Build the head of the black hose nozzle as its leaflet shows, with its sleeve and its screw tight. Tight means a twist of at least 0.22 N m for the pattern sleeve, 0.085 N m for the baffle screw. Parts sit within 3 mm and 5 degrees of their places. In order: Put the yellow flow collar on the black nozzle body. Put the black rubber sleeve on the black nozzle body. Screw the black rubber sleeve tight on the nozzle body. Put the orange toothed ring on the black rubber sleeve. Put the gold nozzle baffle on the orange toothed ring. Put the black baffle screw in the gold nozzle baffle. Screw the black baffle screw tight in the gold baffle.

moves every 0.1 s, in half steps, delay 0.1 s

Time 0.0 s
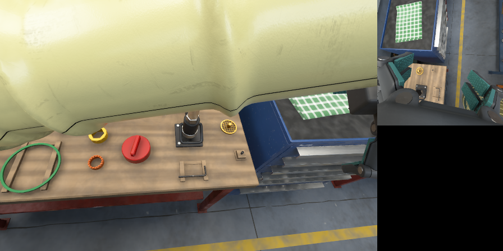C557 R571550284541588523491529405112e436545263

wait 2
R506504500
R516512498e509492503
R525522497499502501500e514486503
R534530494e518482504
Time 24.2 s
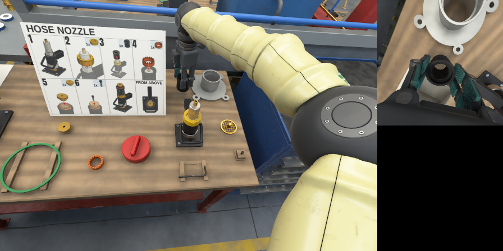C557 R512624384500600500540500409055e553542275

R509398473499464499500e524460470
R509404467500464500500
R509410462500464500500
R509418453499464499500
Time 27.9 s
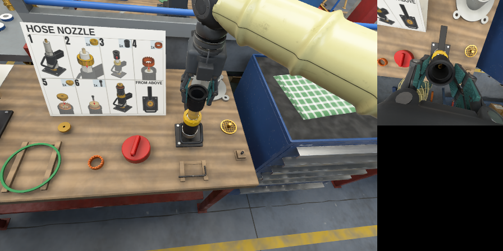C557 R518592332500600500600500494055e594531240

R500546500
R500536500
R497524500e506518506
R497516500e504512504
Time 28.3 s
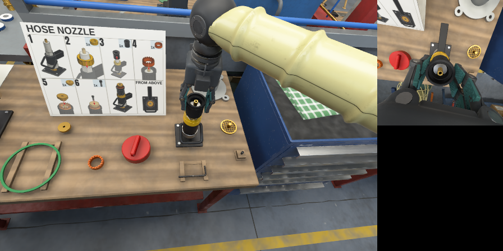C557 R518601332500600500600500494055e595533241

hold
hold
R497500500
hold
R497500500500506500500
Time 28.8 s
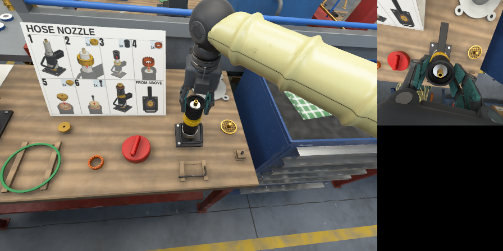C557 R518603332500600500600500494055e595535241

R497500500500544500500
R497500500500584503500
R497500500501602501500e490480496
R497500500501604501500
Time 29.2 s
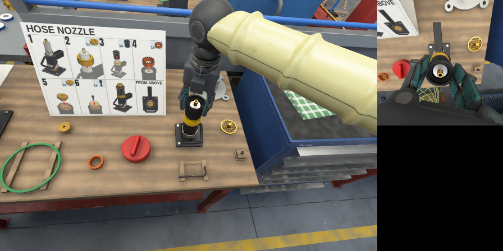C557 R518603332500600500593500463055e594532241

R497500500503604503500
R497500500503606503500e489474492
R497500500503606503500
R499500499504604501500e487472490
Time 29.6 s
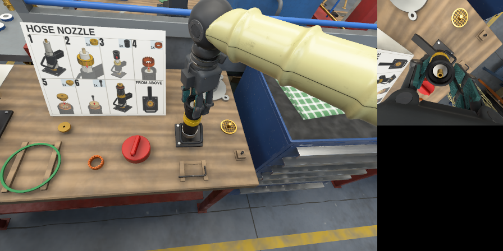C557 R518603332501600499538499408055e591526240

R499500499504604501500
R499500499504604501500e483468489
R499500499503604500500
R499500499504604499500e473460488
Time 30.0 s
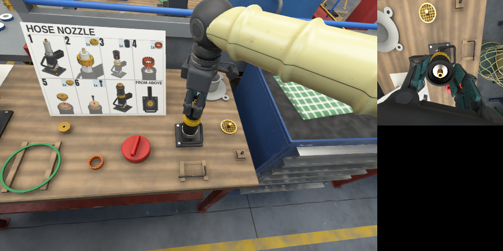C557 R518603332499600499461499408055e587519238

R499500499504604499500
R499500499501606499500e463454489
R499498499501604499500
R500498497501604499500e456452491
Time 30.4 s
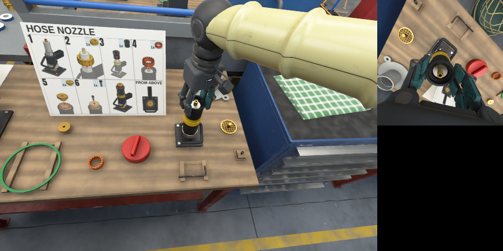C557 R518603333499600500407499464055e580511236

R500498497501604499500
R499498499501604499500e445452491
R497498497500606500500
R497498497500606500500e436452491
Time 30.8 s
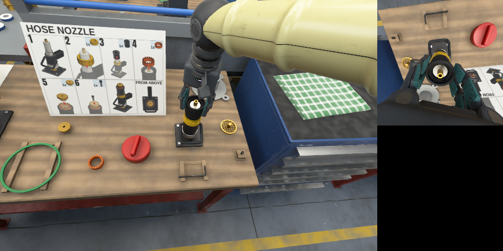C557 R518603333499600500409499541055e570500233

R497498497500604500500
R497498497500604500500e426454493
R497498497501604499500
R497498497501604499500e416460494
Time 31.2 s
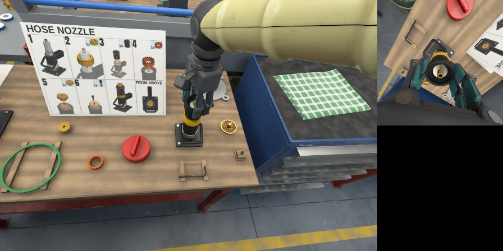C557 R518603333499600500465500594055e556491232

R497498497501604499500
R499498499503604500500e409468496
R499498499501604499500
R499498499501604499500e404476499
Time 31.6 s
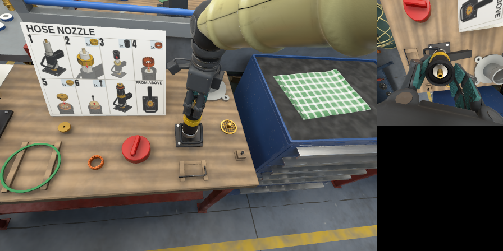C557 R518603332499600500542501591055e538483231

R499498499501604499500
R499498499501598499500e408488503
R499498499500560497500
R499496499500520497500
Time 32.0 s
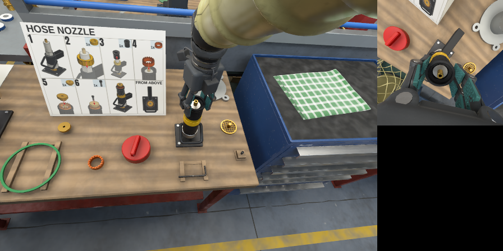C557 R518603333499600500594501535054e518479231

hold
hold
R499498499500500497514
hold
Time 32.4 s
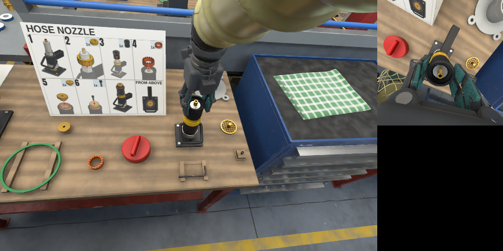C557 R518603333499600500597501526054e516479231

hold
hold
R500500500500474500500
R500500500500432500500e566506497
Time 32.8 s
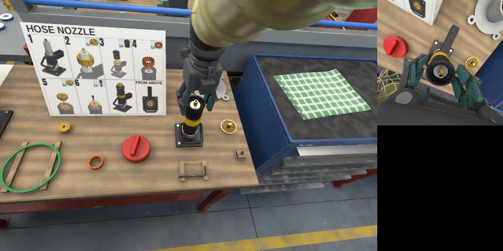C557 R518603332500600500597500526069e515479231

R501500499499402499500
R501500499499392499500e598518500
R497500500499392499500
R500498500497392500500e596530501
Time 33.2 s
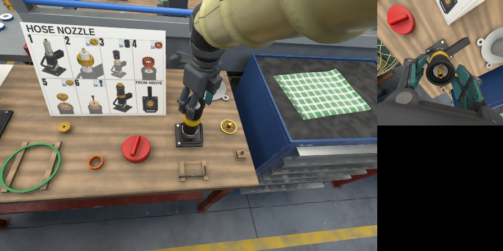C557 R518603332500600500561500579069e531481231

R500498500499392501500
R500500500500392500500e592538503
R499500499499392499500
R497500500499392499500e579546507
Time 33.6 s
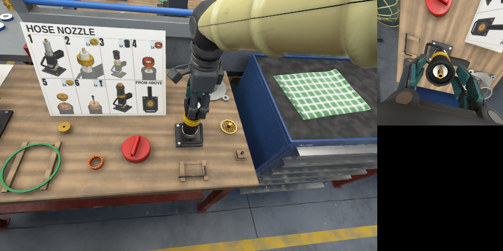C557 R518603332500600500483500599069e551488231

R499500501499392499500
R500500500499392499500e571550510
R499500499499392499500
R499502499497392500500e560552510
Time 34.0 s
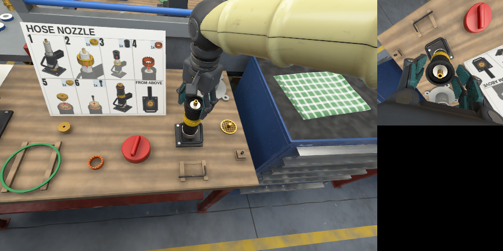C557 R518603332500600500416500554069e567498233

R499500499497392500500
R500500500500392500500e550552509
R497500500500394500500
R497500500499394499500e537548511
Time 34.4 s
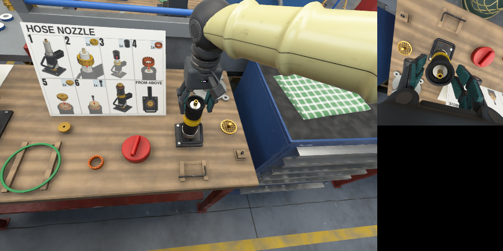C557 R518603332500600500403500475069e579509235

R497498500499392499500
R499500499499392499500e533542509
R499500499500392500500
R499500499500392500500e524538509
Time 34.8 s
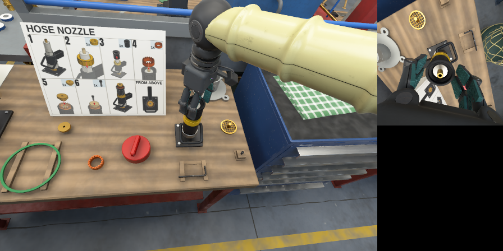C557 R518603332500600500452500412069e587519237

R499500499499392499500
R500500500499394499500e517534508
R497500500499398499500
R499500499499398499500e516530507
